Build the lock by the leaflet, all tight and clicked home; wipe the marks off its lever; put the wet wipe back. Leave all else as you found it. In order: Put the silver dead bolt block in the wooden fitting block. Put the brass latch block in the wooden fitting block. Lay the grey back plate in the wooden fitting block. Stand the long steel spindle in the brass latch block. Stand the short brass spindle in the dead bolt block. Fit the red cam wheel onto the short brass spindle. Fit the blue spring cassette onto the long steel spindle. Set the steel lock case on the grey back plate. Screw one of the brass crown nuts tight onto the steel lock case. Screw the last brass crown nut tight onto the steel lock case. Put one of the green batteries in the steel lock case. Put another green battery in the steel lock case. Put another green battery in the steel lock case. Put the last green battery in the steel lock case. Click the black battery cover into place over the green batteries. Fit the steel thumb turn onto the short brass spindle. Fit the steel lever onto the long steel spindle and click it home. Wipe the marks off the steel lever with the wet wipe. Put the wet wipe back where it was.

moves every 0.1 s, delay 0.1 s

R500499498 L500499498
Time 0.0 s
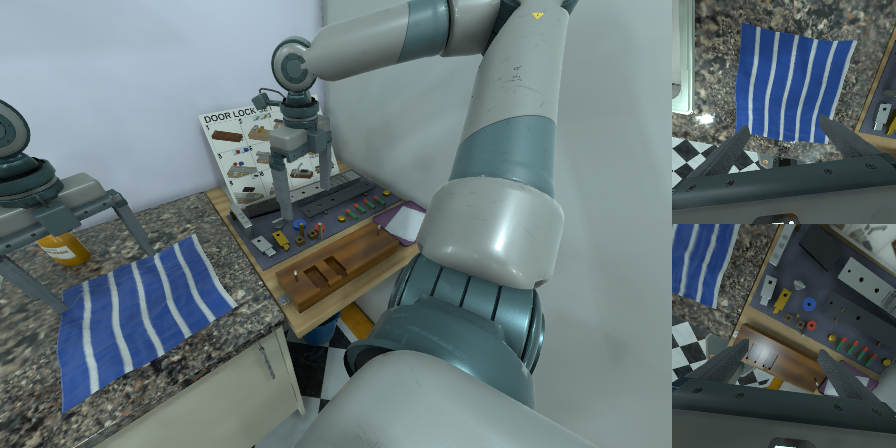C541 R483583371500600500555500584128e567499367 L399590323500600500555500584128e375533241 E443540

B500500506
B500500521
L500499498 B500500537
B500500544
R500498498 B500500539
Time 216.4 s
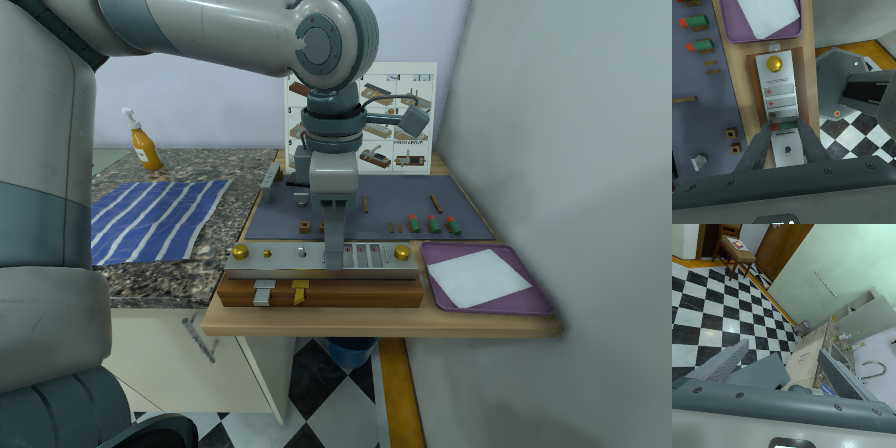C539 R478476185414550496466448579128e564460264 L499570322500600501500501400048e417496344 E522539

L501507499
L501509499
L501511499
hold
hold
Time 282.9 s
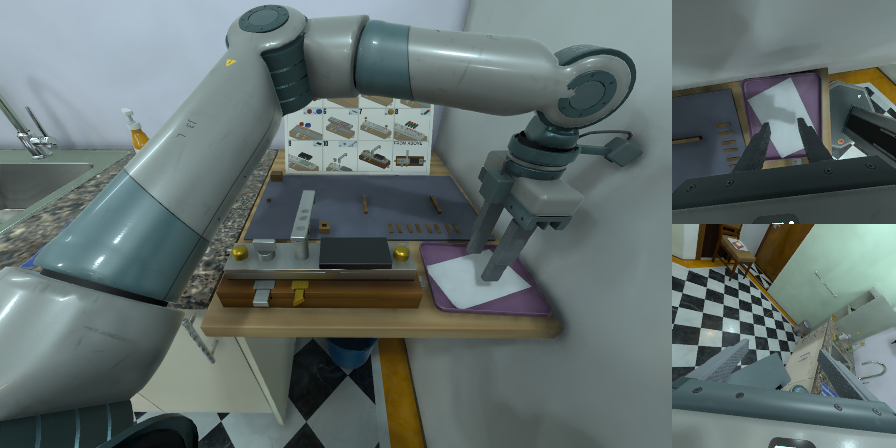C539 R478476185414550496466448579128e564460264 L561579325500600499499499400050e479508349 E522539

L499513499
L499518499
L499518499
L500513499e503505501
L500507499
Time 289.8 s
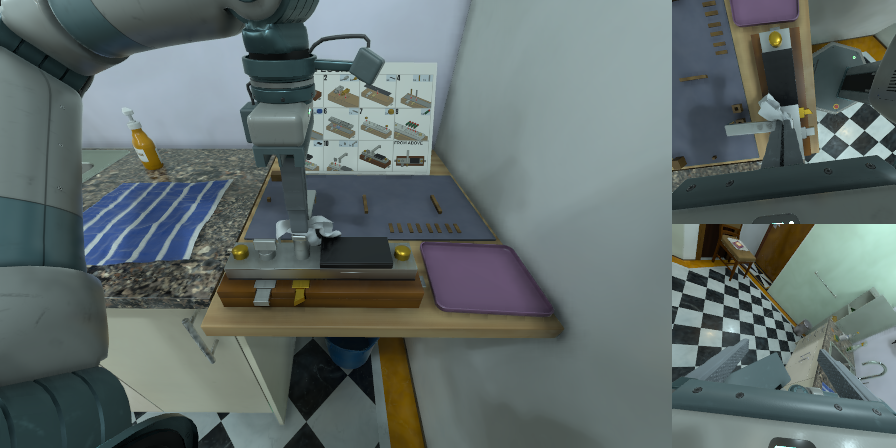C539 R478476185414550496466448579128e564460264 L486558323500600501500501400002e406505345 E522539

L501502512
L501501524
L502501531
L502502534
L501502530
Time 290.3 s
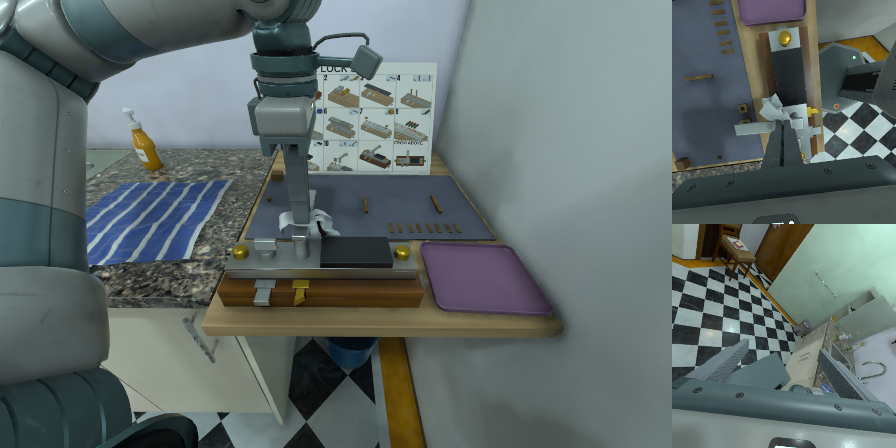C539 R478476185414550496466448579128e564460264 L486558332500600499499499400002e405508346 E522539

L501502520
L500501508
L500501493
L499501481
L499502471
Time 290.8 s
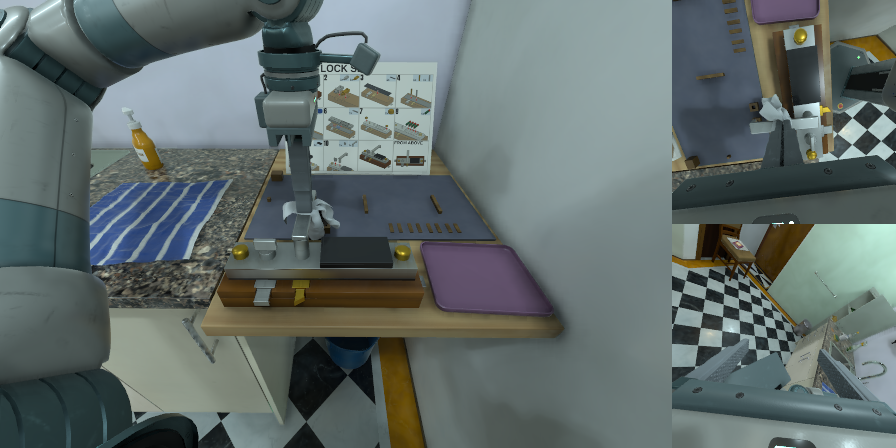C539 R478476185414550496466448579128e564460264 L487558334500600500500500400002e405509347 E522539

L498502466
L499501467
L499501472
hold
L500502496
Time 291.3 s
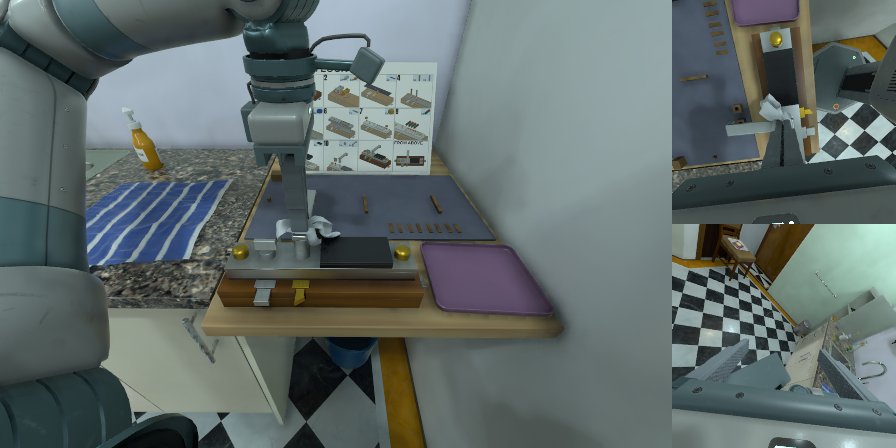C539 R478476185414550496466448579128e564460264 L486558323500600500500500400002e406506345 E522539

L501501511
L502501523
L502501531
L502501533
L501502529
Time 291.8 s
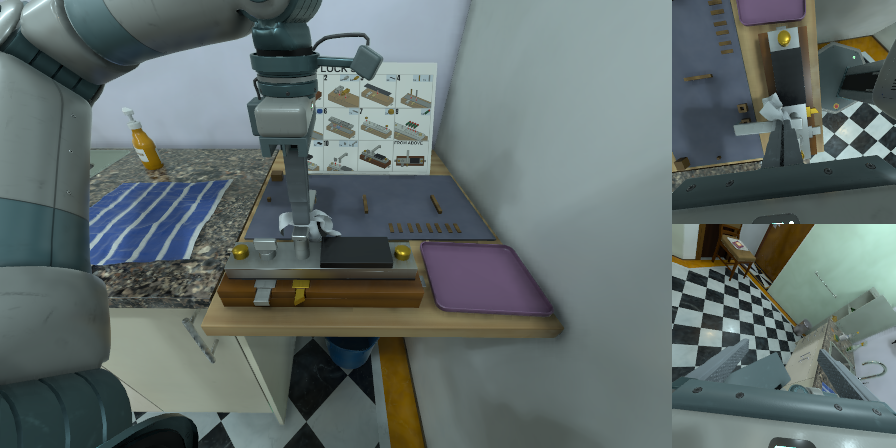C539 R478476185414550496466448579128e564460264 L487558332500600499499499400002e406509347 E522539

L501502522
L501502514
hold
L500502503
hold
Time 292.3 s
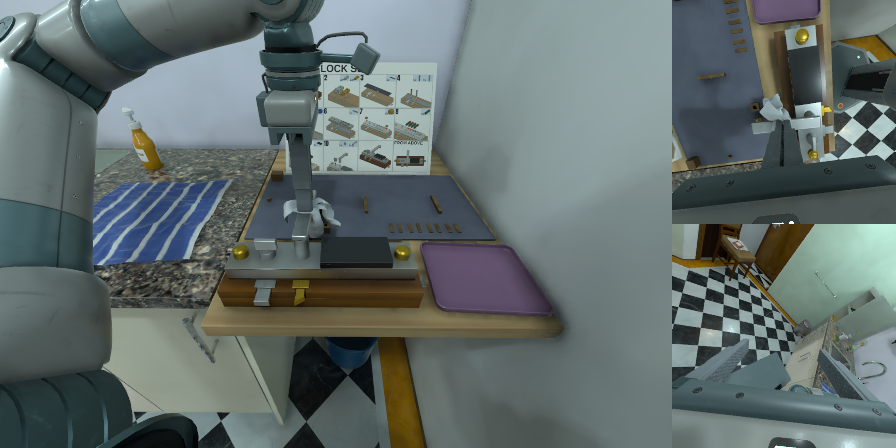C539 R478476185414550496466448579128e564460264 L487558337500600499499499400002e406511348 E522539

hold
hold
hold
hold
L500496500
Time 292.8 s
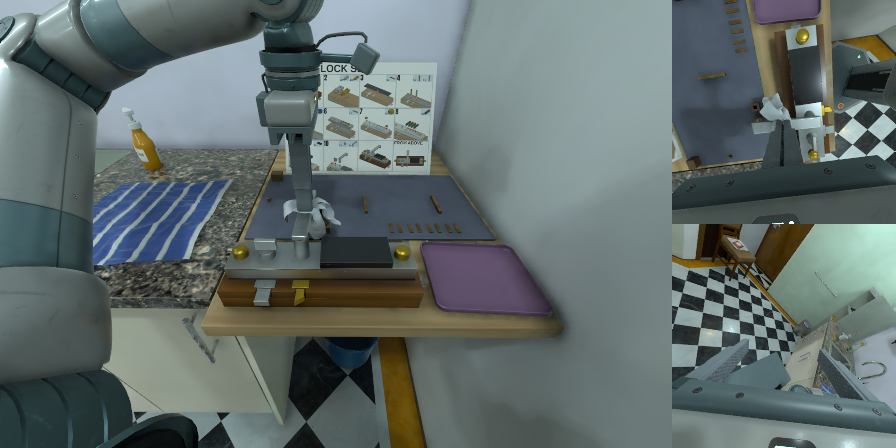C539 R478476185414550496466448579128e564460264 L487558337500600500499500400002e406511348 E522539

L500492500
L500479500
L500468499
L501465498
L502471498
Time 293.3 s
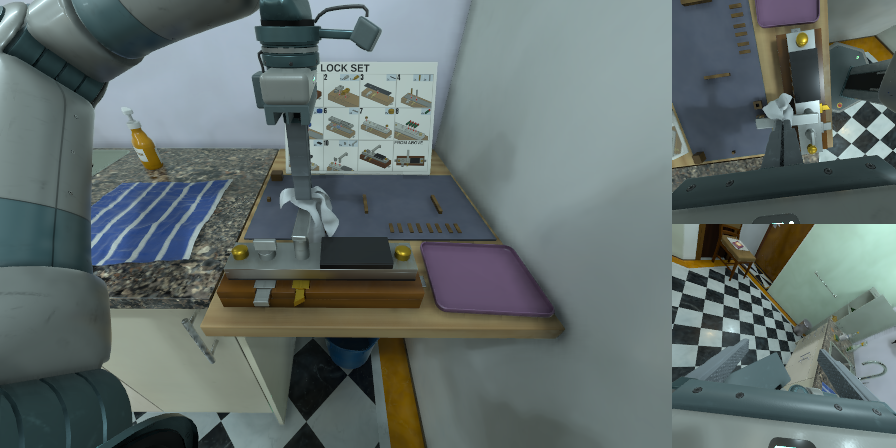C539 R478476185414551496466448579128e564460264 L486549337500600500500500400002e407507346 E522539

L507482497
L516491497
L533497493e530487505
L550499490e546484507
L564499487501500500500e560482507
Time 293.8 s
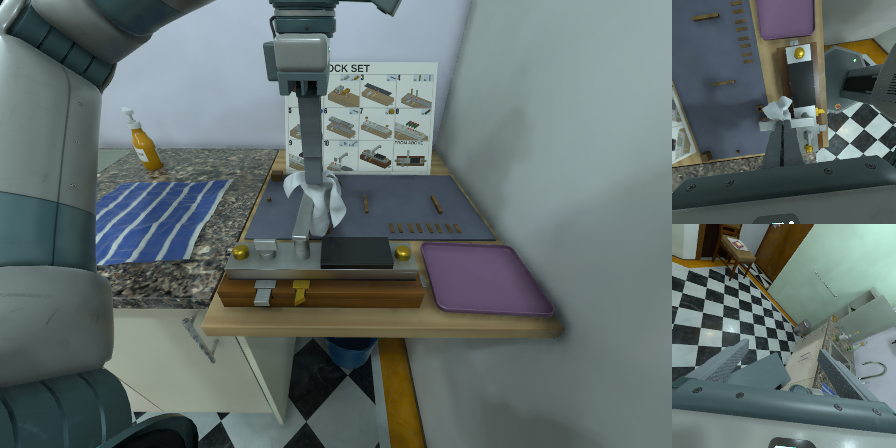C539 R478476185414551496466448579128e564460264 L495545336500600499500499400002e416502347 E522539

L573501486e568484506
L576505486e572487504
L577511485e573492503
L576522485e573499502
L576532485e573507502
